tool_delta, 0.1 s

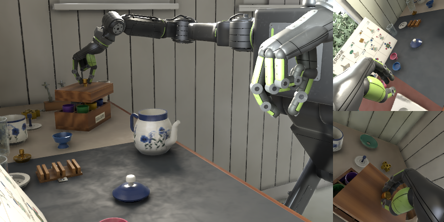R -290 220 1325, -3 100 -1, -98 -3 17, 12, tips 16 30 124, 24 58 125, 6 58 125, -10 43 56, -22 41 51. L 167 130 534, 0 100 0, 100 0 -5, 13, tips 15 -33 125, 24 -60 125, 6 -61 126, -10 -40 66, -21 -39 60. Base. Camera 363, 0 25 97, 100 1 0

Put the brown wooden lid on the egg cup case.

R505500499501500500488t502519494i498491496m499491496r500500500l500500500 L500500500500500500501t500500500i500500500m500500500r500500500l500500500 B500500500
